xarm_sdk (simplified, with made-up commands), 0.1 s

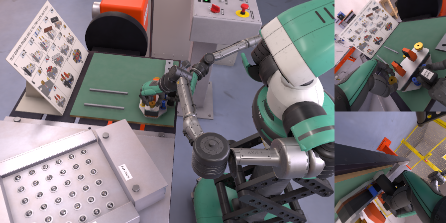R 402 -251 78, 98 15 -15, -20 90 -40, 6, tips 25 30 123, 16 56 125, 6 46 61, -10 43 56, -22 42 51. L 472 -197 92, 0 0 -100, -85 53 0, 19, tips 21 -29 124, 26 -64 127, 4 -61 125, -10 -41 56, -22 -42 51. Base. Camera 556 648 951, -12 -68 -73, -99 9 7
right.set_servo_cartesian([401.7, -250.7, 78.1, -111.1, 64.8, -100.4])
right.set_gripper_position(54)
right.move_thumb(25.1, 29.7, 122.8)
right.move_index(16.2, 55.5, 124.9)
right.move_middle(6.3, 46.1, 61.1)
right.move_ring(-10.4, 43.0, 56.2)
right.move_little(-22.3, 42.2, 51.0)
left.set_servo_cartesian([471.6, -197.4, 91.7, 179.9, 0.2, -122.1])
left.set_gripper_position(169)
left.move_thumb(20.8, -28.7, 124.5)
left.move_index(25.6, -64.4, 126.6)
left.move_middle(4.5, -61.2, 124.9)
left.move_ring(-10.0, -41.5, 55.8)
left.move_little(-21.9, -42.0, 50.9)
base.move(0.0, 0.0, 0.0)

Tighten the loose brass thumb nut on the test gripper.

right.set_servo_cartesian([402.0, -251.2, 77.6, -113.0, 64.9, -102.2])
right.set_gripper_position(0)
right.move_thumb(24.7, 68.4, 103.5)
right.move_index(25.1, 17.8, 101.0)
right.move_middle(6.3, 45.1, 62.4)
right.move_ring(-9.9, 42.3, 56.2)
right.move_little(-21.9, 42.4, 51.0)
left.set_servo_cartesian([470.9, -198.1, 94.2, 180.0, 0.3, -121.7])
left.set_gripper_position(272)
left.move_thumb(18.7, -21.6, 124.5)
left.move_index(24.7, -71.9, 125.6)
left.move_middle(5.5, -70.2, 124.8)
left.move_ring(-10.0, -41.0, 59.8)
left.move_little(-21.4, -40.5, 52.9)
base.move(-0.1, 0.0, 0.0)
